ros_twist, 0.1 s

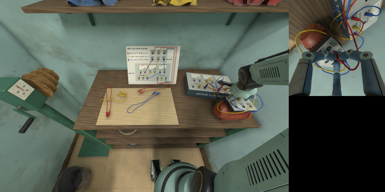R 373 -320 1084, 22 -50 -84, 31 -78 55, 9, tips 0 -11 131, 12 6 132, -11 6 132. Base. Camera 47 209 1521, 60 -1 -80, -1 -100 0

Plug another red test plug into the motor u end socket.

twist: {linear: {x: -0.001, y: 0.000, z: -0.023}, angular: {x: 0.00, y: 0.00, z: 0.00}}
gripper: {position: 0.000}
thumb: {thumb_x: 0.000, thumb_y: 0.000, thumb_z: 0.000}
index: {index_x: 0.000, index_y: 0.000, index_z: 0.000}
middle: {middle_x: 0.000, middle_y: 0.000, middle_z: 0.000}
cmd_vel: {linear: {x: 0.000, y: 0.000}, angular: {z: 0.00}}
